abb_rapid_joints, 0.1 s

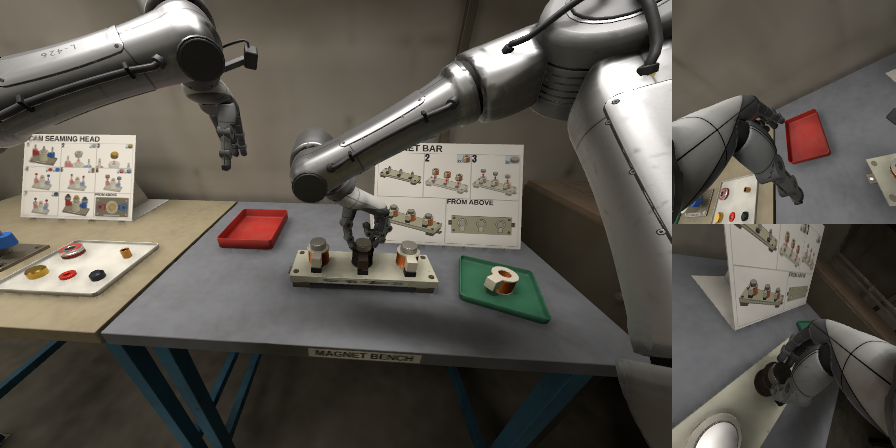R joints 128 47 -112 113 111 -95 160, 579 -174 96, 0 0 -100, 8 -100 0, 36, tips 14 24 134, 25 77 135, 7 76 136, -11 43 71. L joints 105 49 -60 96 79 -97 68, 677 86 278, 0 0 -100, -100 0 0, 104, tips 9 10 133, 25 -112 135, 6 -113 135, -11 -113 131. Torso joints 528. Camera 145 -18 393, 86 -18 -48, -20 -98 0
T_ROB_R: MoveAbsJ [128.3,47.1,-112.5,113.3,111.5,-95.2,159.6], vmax, fine, tool0;
T_ROB_R: g_MoveTo 36.3;
T_ROB_R: Set_thumb [14.2,23.7,133.9];
T_ROB_R: Set_index [25.3,76.5,135.3];
T_ROB_R: Set_middle [6.8,76.0,135.5];
T_ROB_R: Set_ring [-10.6,43.3,70.9];
T_ROB_L: MoveAbsJ [104.9,49.1,-60.1,96.3,78.8,-96.6,68.3], vmax, fine, tool0;
T_ROB_L: g_MoveTo 103.7;
T_ROB_L: Set_thumb [8.8,9.9,133.1];
T_ROB_L: Set_index [24.9,-112.5,134.8];
T_ROB_L: Set_middle [6.5,-112.6,135.3];
T_ROB_L: Set_ring [-11.3,-113.2,131.3];
Set_torso [527.9];

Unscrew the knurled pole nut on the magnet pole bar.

T_ROB_R: MoveAbsJ [128.2,47.0,-112.5,113.3,111.4,-95.1,159.6], vmax, fine, tool0;
T_ROB_R: g_MoveTo 32.3;
T_ROB_R: Set_thumb [14.2,22.7,133.9];
T_ROB_R: Set_index [25.3,70.7,135.3];
T_ROB_R: Set_middle [7.0,72.3,135.5];
